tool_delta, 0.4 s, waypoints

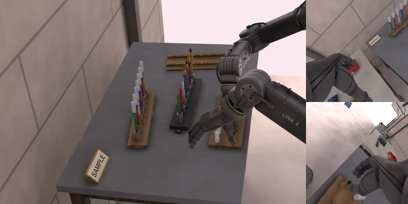R 177 1048 1366, 0 100 0, -15 0 -99, 22, tips 12 22 105, 20 56 105, 5 57 105, -8 34 55, -18 33 50. L 80 812 1006, 0 100 0, 97 0 -22, 81, tips 13 10 103, 18 -89 104, 3 -90 105, -11 -90 102, -24 -88 86. Base. Camera 1929, -5 56 83, 100 9 0

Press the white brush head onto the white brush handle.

R499500510500500500501t500500500i500500500m500501500r500500499l500500500 L500500500500500500500 B500500500
